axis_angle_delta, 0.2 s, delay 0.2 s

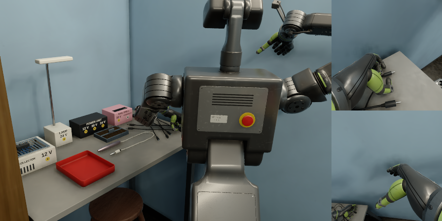R 325 -209 496, 60 44 -67, 64 -77 7, 96, tips 15 -12 123, 21 106 124, 4 106 125, -13 107 122, -28 104 102. L 574 124 10, -35 -30 -89, -65 76 0, 20, tips 17 -23 106, 17 -71 108, 6 -44 74, -10 -40 66, -21 -39 60. Base. Camera -836 171 624, 94 3 -33, 4 -100 2

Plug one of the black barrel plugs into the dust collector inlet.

right position: 0.0 0.0 0.0; rotation: -0.30 -0.94 0.16 0.1
left position: 0.0 0.0 -0.9; rotation: 0.14 0.74 -0.66 0.6; gripper: 2.0; thumb: 0.0 0.0 0.0; index: 0.0 0.0 0.0; middle: 0.0 0.0 0.0; ring: 0.0 0.0 0.0; little: 0.0 0.0 0.0
base: 0.0 0.0 0.0
